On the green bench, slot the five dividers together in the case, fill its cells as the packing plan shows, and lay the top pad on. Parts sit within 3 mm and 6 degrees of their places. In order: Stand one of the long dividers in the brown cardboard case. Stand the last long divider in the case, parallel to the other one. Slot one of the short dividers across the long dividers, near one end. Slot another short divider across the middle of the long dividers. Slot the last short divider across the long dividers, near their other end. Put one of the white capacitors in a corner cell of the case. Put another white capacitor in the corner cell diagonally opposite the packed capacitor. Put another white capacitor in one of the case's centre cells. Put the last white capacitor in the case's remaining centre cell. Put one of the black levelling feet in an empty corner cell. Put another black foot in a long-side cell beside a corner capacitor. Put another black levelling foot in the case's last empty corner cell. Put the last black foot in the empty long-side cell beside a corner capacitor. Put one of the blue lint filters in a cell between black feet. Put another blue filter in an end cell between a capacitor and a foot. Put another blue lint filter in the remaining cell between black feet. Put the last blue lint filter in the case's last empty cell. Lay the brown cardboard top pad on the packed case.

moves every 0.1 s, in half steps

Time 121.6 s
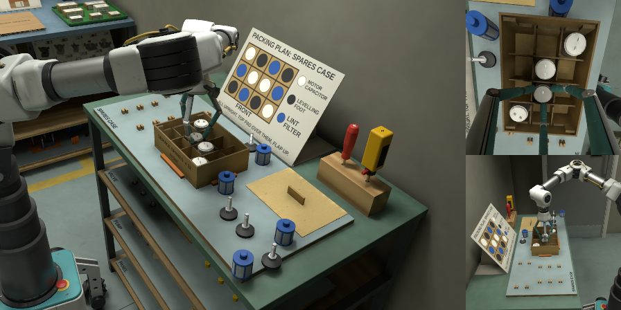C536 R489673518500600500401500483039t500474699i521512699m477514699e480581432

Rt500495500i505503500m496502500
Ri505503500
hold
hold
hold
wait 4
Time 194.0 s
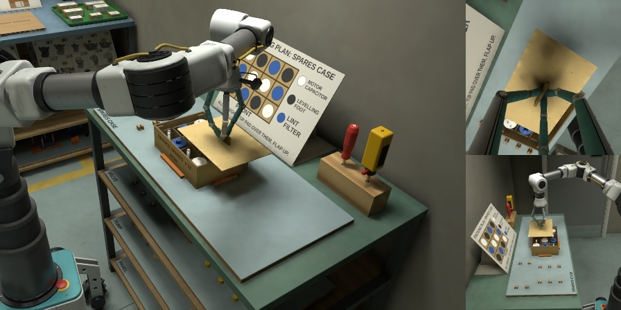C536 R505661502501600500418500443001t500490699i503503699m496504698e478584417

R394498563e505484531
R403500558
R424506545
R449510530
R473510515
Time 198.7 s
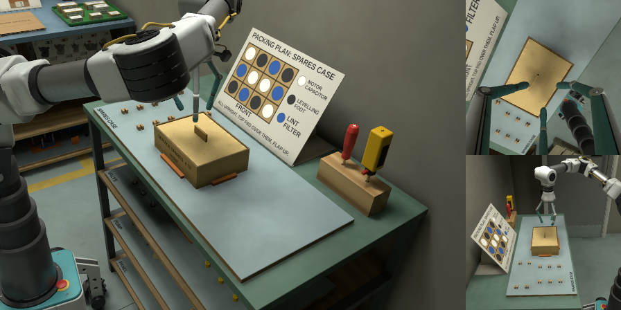C536 R488645504500600500419500442069t500458699i535520699m465520699e475576417

R479456467
R486474483
hold
hold
hold
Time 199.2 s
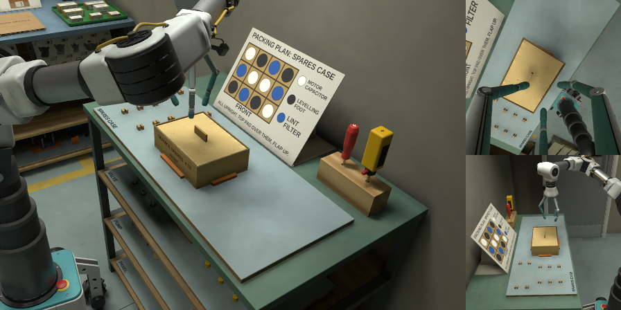C536 R486641501500600500419500442069t500459699i536521700m465521699e473575413

hold
R497498500
hold
hold
hold
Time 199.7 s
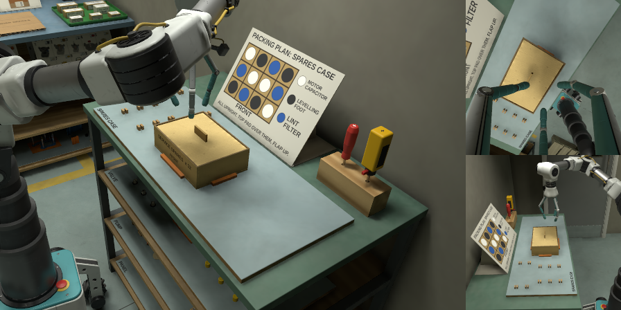C536 R486641501499600500419500442069t500459699i536521700m465521699e473575413

hold
hold
hold
hold
hold
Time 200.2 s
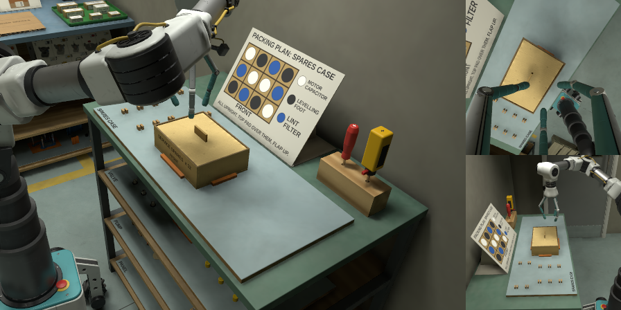C536 R486641501499600500419500442069t500459699i536521700m465521699e473575413

done
